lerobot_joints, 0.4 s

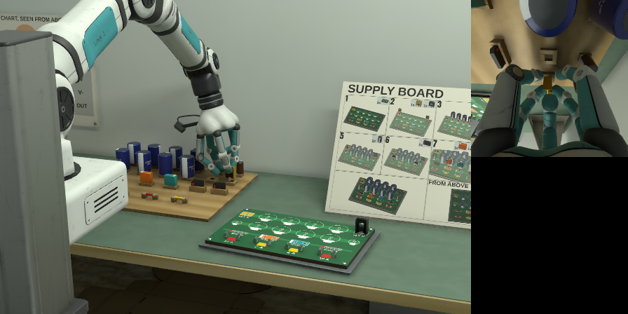R joints 0 60 65 -18 58 64, 739 -61 52, -2 -26 -96, 60 -77 20, 26, tips 0 -31 146, 30 -10 147, 7 10 147, 13 -17 94, -12 -4 147. Torso joints 702. Base. Camera -863 -683 607, 89 34 -30, 35 -94 -1
{"j1.pos": -0.4, "j2.pos": 59.9, "j3.pos": 64.5, "j4.pos": -18.1, "j5.pos": 57.8, "j6.pos": 63.5, "grip.pos": 17, "thumb_x.pos": 0.0, "thumb_y.pos": -30.6, "thumb_z.pos": 146.4, "index_x.pos": 29.8, "index_y.pos": -9.8, "index_z.pos": 146.8, "middle_x.pos": 6.9, "middle_y.pos": 9.6, "middle_z.pos": 146.8, "ring_x.pos": 12.8, "ring_y.pos": -16.7, "ring_z.pos": 93.6, "little_x.pos": -11.8, "little_y.pos": -3.7, "little_z.pos": 146.8, "t1.pos": 702.0, "forward.pos": 0.0, "left.pos": 0.0, "turn_left.pos": 0.0}

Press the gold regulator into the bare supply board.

{"j1.pos": -0.4, "j2.pos": 60.5, "j3.pos": 64.4, "j4.pos": -18.2, "j5.pos": 57.3, "j6.pos": 63.7, "grip.pos": 16, "thumb_x.pos": 0.0, "thumb_y.pos": -30.8, "thumb_z.pos": 146.5, "index_x.pos": 30.3, "index_y.pos": -9.9, "index_z.pos": 147.3, "middle_x.pos": 5.9, "middle_y.pos": 8.4, "middle_z.pos": 146.1, "ring_x.pos": 12.8, "ring_y.pos": -17.1, "ring_z.pos": 94.1, "little_x.pos": -10.0, "little_y.pos": -3.4, "little_z.pos": 145.9, "t1.pos": 702.0, "forward.pos": 0.0, "left.pos": 0.0, "turn_left.pos": 0.0}
